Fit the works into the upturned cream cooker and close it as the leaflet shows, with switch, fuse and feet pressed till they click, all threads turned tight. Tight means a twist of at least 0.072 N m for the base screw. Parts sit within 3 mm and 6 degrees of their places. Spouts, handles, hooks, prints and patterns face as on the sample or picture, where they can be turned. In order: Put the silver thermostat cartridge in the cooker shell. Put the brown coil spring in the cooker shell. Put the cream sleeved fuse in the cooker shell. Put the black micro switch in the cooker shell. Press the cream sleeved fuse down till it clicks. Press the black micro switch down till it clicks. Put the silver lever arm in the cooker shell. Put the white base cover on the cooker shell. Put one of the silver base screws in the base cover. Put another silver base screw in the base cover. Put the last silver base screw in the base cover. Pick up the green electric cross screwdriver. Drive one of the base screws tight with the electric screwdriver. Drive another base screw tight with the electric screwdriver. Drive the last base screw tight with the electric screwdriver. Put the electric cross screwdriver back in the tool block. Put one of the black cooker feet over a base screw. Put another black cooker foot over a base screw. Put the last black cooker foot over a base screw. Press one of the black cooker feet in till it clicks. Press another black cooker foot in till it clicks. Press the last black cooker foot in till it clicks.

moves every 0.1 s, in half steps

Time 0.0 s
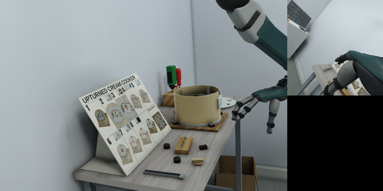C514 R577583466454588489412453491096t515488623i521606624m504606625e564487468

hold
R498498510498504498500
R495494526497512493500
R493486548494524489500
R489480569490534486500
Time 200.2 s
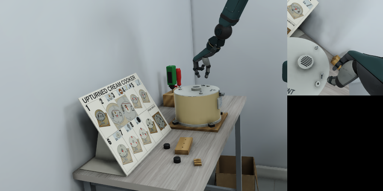C514 R566571607505599509424498565013t515527624i515566626m506544574e623449546

R501494504491510502500
R502498502496506501500
R502500500
hold
hold
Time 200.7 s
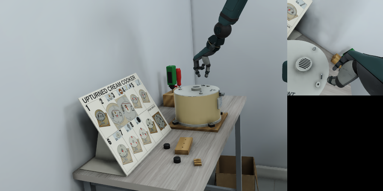C514 R566571607504600505428500569013t515527624i515566626m506544574e624449546

hold
Rt500496501i500506501
Rt499484502i499519502
Rt500471501i500531500
Rt500467498i500531497
Rt501476496i501520496
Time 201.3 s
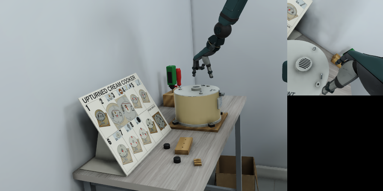C514 R566571607505600505428500569061t515496625i515600625m506544574e624449546

hold
hold
hold
hold
hold
hold
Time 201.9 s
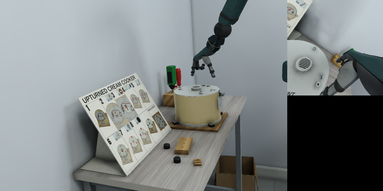C514 R566571607505600505428500569072t515488623i515605624m506544574e624449546

R498500500499496496500t500506501i500497501
R498500500498490489500t500516500i500489501
R498498500497484485500t500517496i500489501
R496498499495480481500t500515491i500487497
R496498497494474477500t501514484i500488489
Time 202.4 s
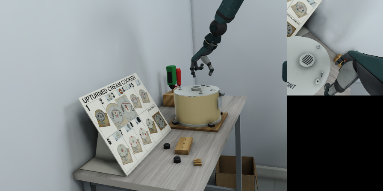C514 R566571607517598504420512559043t516509617i515589624m506544574e623450546

R496498497495470475500t501512487i501486483
R496500497493470474500t501513491i501489486
R496500497491470474500t500510497i501490493
R494498499490468476500t501512499i501490498
R494500497490468476500t500504500i500496499
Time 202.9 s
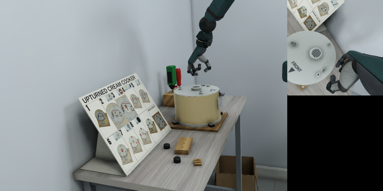C514 R566570607539592505412535532015t517527606i517570608m506544574e619453549

R496500497490466478500t500502499i501495498m500500499
R498500498490466480500t500495500i501495500m500500501
R498498498488468479500t500499500i500496501
R496500497488468479500t500501500i500496501m500500501
R496500497487466481500t500504500
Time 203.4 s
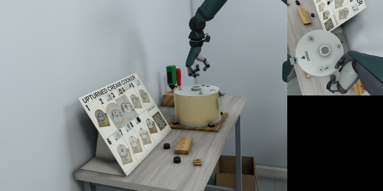C514 R566570606554584510416554499013t517527606i517565608m506544575e613458553

R498500498485466483500t500504500
R499500496485466483500t501508497i502491496m500500498
R499500496483466483500t500502500i500499500m499500500
R498498498483468485500t501505498i501495498m500500499
R498500498482468487500t500498502i499505502m500500501
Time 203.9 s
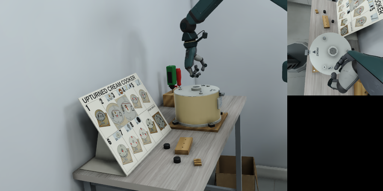C514 R566569605562577517431563465004t518533605i519559606m506544574e607465557

R498500498480466486500t500498501
R499500496480466486500
R501498496480468488500
R500498498478470490500
R500500498478470490500
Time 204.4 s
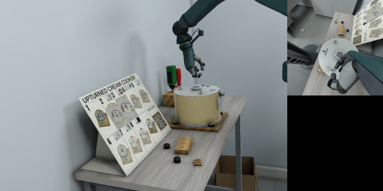C514 R566569605564573522454560434008t518531606i518564608m506544574e602473561

R498502498476470489500
R498506498475470491500
R498510498475470493500
R501514496473472493500
R501518496473472493500
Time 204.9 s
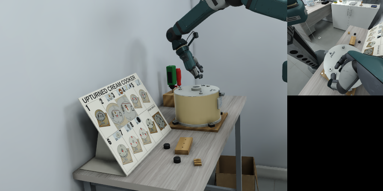C514 R566571604563574522480543412008t518531606i518564608m506544574e596484565

R498522498472474495500
R498524498472474495500
R500526498470474496500
R500526498470476496500
R500524498472480497500
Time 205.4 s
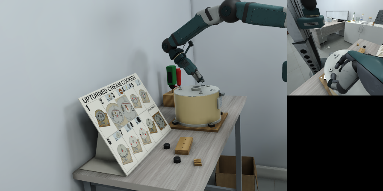C514 R566577604561577517502520402008t518531606i518564608m506544574e592499568

R498520498476484498500
R498514498482488499500
R498510498488492500500
hold
R500502500
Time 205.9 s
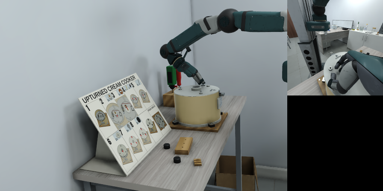C514 R566581604561579511512505401008t518531606i518564608m506544574e590510570

hold
hold
R498508500
R498516500
R498518500
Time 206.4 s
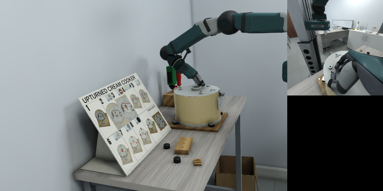C514 R566583604561578511512505401008t518531606i518564608m506544574e590511570

R498516500
R500514500
R500510500
R498508498
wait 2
Rt500505500i500496501
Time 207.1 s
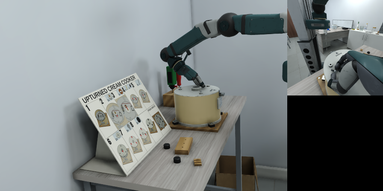C514 R566585604561579511512505401008t518531606i518564607m506543574e590514570

hold
hold
Ri500497501
Ri500497501
Rt500497500i500497501
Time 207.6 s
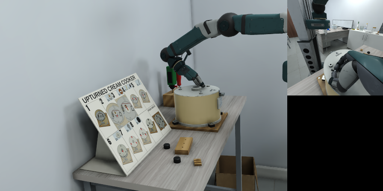C514 R566585604561579511512505401000t518536606i519558607m506543574e590514570

Rt500496500i500497501
Ri500497501
R496506497i500497501
Ri500497501
Ri500497501
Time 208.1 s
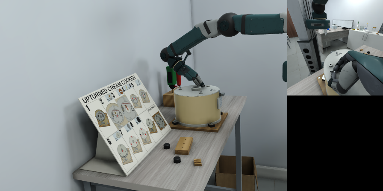C514 R566585604561579511512505401002t518532606i519554607m506543574e590514570

Rt500502499i500501500
Rt500504498i500500499m500500497
Rt500504499
Ri500498500m500500497
Rm500500497
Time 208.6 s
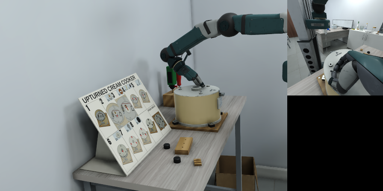C514 R566585604561579511512505401000t518534606i519554606m506543571e590514570

Rm500500497
Rm500500497
hold
R498504498m500500497
R498498498
R498494498
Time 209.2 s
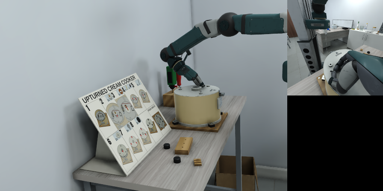C514 R566585604561579511512505401000t518534606i519553607m506544566e590513570

R498490498502500500500m500501498
R500486500504500503500t499500500m500501500
R500486500503500505500t500502500i500498500m500500501
R500488500m500500502
Rt500504501i500499501m500499509
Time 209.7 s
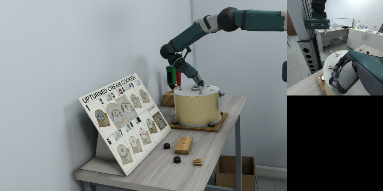C514 R565582604559580513512508401000t518536606i519551607m506544565e590508569

Rt500504501
Rt500504500
Rt500505500
Rt500502499i500498499
Ri500497498m500500498
Ri501497498m500500497
hold
Rt501498499i500503500m500500499
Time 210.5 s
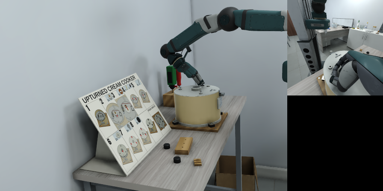C514 R565582604559580513512507401000t517539607i520551607m507543571e590508569

Rt500493501i498509500m500500502
R500502500498498502500t500491500i498512500m500500503
R500502500496496501500t500493501
R500502500496496501500t500496499
R498504502496496501500
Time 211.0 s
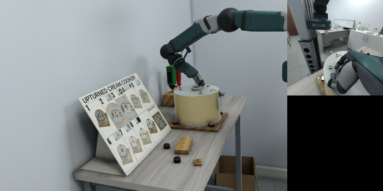C514 R565582604558581512514505401008t518531606i518563608m507543574e590509570

R498504502496496501500
R500504500496496501500
R500502500496496501500
R500502500496496501500
R498504500494496501500
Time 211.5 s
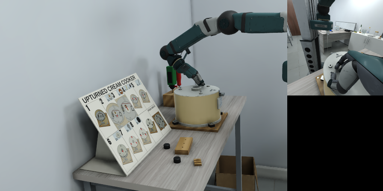C514 R565583604557582511518501402008t518530606i518563608m507543574e590511570

R498504500494496501500
R498504500496496501500
R500502500498496502500
R500502500498498502500
hold
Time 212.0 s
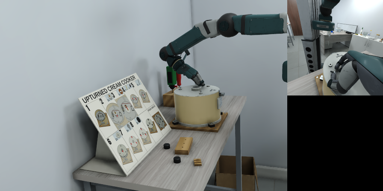C514 R565584604555583510521497402008t518530606i518563608m507543574e589514570

R500500500
hold
hold
R498504500
R498506500
R498506500
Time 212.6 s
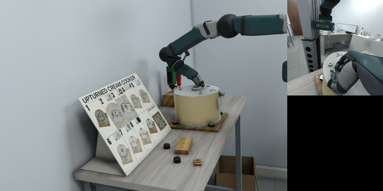C514 R564585604555583510521497402008t518530606i518563608m507543574e589515570

R498504500
Rt500500501
R500502500
Rt499500501
hold
Rt499504500i501495500
hold
Rt499504500
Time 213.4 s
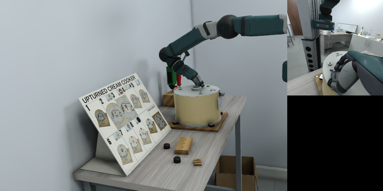C514 R564585604555583510521498402004t519533606i518560608m507543574e589516570

Ri500495500
Rt499502500i500495500
Ri500495500
Rt499498500i500499500
Rt499500500i500499499m500500499
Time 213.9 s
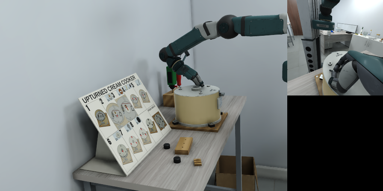C514 R564585604555583510521498402000t518535606i519555608m507543574e589516570

Rt500502499i501498498m500500497
hold
Rt500503499i500497499m500500497
Ri500497499m500500497
Rm500500497
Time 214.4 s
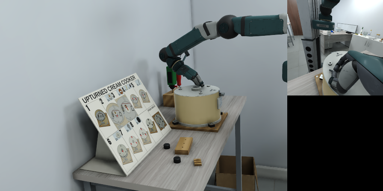C514 R564585604555583510521498402000t518536605i519555607m507543571e589516570

Rt500503499m500500497
Rm500500497
Rm500500497
R500498500
R500494500m500501498
R500490500t500502499
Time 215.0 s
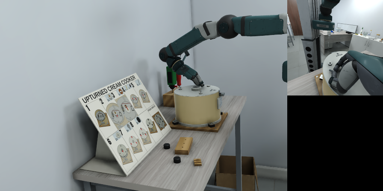C514 R564585604555583510521497402000t518536606i519555608m507544565e589515570

R500490498t500501500i500498500m500501501
Rm500500502
Ri500498499m500500503
Rt500503499
hold
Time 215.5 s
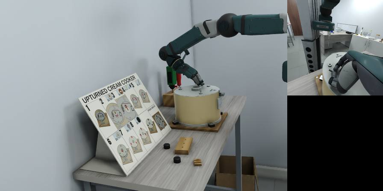C514 R564583604555583510521497402000t518535606i519554608m507544567e589514570

hold
R500498500504502501500
R502496500510506502500
R502494498516508503500
R502494498517510505500
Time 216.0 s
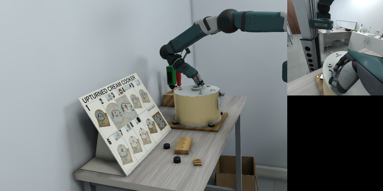C514 R564583604555583513517504402000t518536606i519555608m507544567e590508569

R502492498521512506500
R504492499525516507500
R505490497525518507500
R504490499525518509500
R504492499525518509500
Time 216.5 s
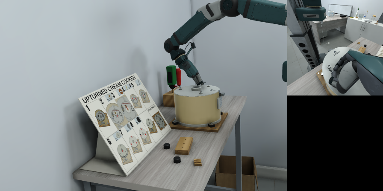C514 R565581604553582524502527404000t518536606i519555608m507544567e593492566

R504494499525520509500
R504494501524520511500
R504492501522520510500
R504492501522520510500
R504494499522522512500
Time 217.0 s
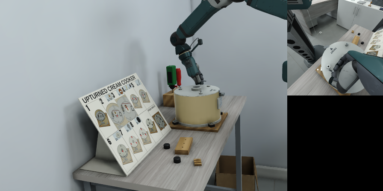C514 R565579604551580532481547414000t518536606i519555608m507544567e598479562

R504494499522522512500
R504494501520522512500
R506496501520522514500
R506498501520522514500
R504496499518522513500
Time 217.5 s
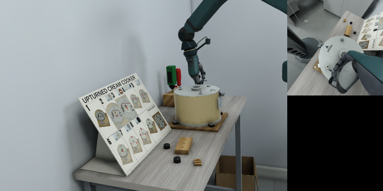C514 R566578604549579537460558429000t518536606i519555608m507544567e604469558

R504496499517522515500
R504498499517524515500
R504500499517524517500
R504500499515524517500
R506498499515524517500
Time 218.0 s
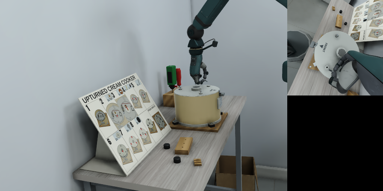C514 R567578603545580539435560452000t518536606i519555608m507544567e609461553

R506498501515524519500
R504500499513522519500
R504500499513522519500
R504498499512524521500
R504500499512524521500
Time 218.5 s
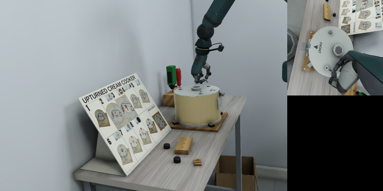C514 R569578603539583540417551477000t518536606i519555608m507544567e615455550

R506500499510522520500
R506500499510522522500
R506500499510522522500
R506500499510522524500
R506500499510522524500
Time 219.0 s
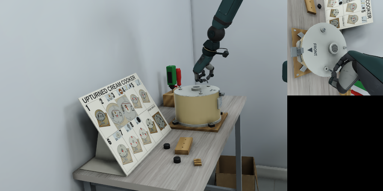C514 R570578603530586541406533500000t518536606i519555608m507544567e619452547

R506502499508522524500
R506502499508522524500
R506502499508520524500
R506500499508518524500
R504502499506514521500
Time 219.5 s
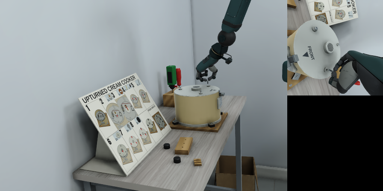C514 R571578603518589542403510521000t518536606i519555608m507544567e621451546

R504502501503512515500
R504502501502508511500
R504500501502506509500
hold
R500500500
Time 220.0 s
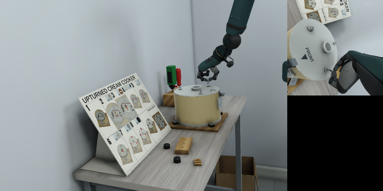C514 R572578603512589543404500528000t518536606i519555608m507544567e621451547

hold
hold
R500502498
R501504496
R499506496
R499506496500498500500
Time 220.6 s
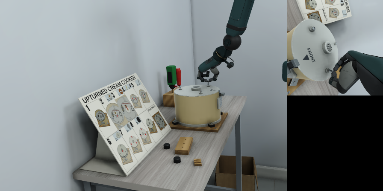C514 R572579603512589543404500528000t518536606i519555608m507544567e620451547

R500506498
R500504500500500500500
R500504500
hold
hold
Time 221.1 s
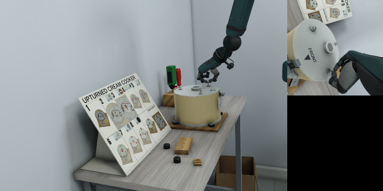C514 R572580602512589544404500527000t518536606i519555608m507544567e620452548

R500502500
hold
hold
R502500498
hold
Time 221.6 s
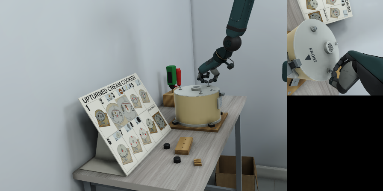C514 R572580602512589544404500527000t518536606i519555608m507544567e620452548

hold
R500502500
hold
R500502500
hold
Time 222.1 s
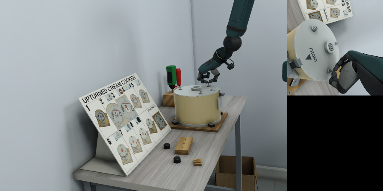C514 R572581602512589544404500527000t518536606i519555608m507544567e619452548

hold
hold
hold
R500498500
R500496500
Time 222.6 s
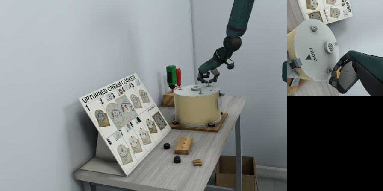C514 R572581602512589544404500527000t518536606i519555608m507544567e619452548

R500494500
hold
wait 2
R502500500
hold
R502498500
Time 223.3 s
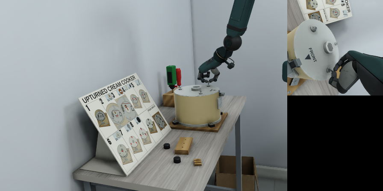C514 R572580602512589544404500527000t518536606i519555608m507544567e620452548

hold
R502500498
hold
R500500500
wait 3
R498500500
hold
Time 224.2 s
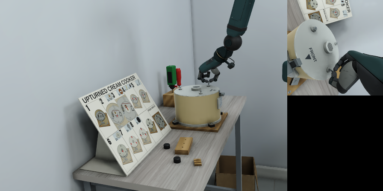C514 R572580602512589544404500527000t518536606i519555608m507544567e620451547

hold
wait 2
R500502500
R500504500
hold
R502502500
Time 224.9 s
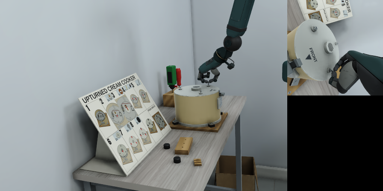C514 R572580602512589544404500527000t518536606i519555608m507544567e620452548

R502502500
hold
hold
R498500498
hold
